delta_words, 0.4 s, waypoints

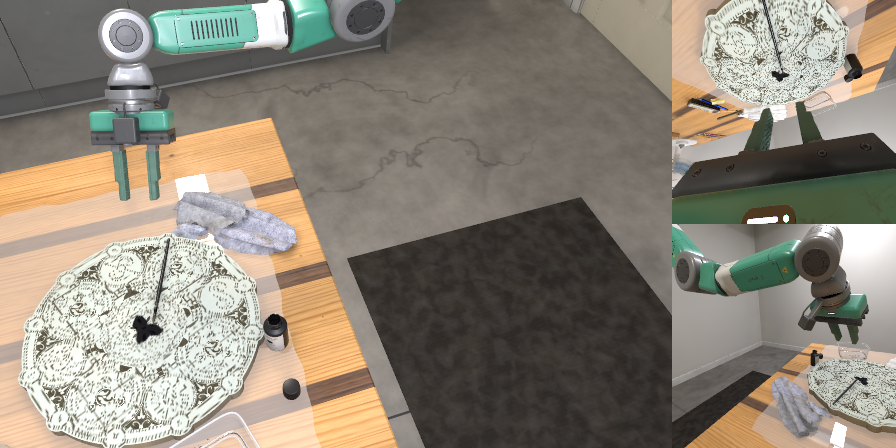R -291 682 607, 1 80 -60, 100 0 3, 33. Base. Camera 884, 1 78 63, 100 -1 0

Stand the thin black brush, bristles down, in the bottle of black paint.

R down 101 B500500500
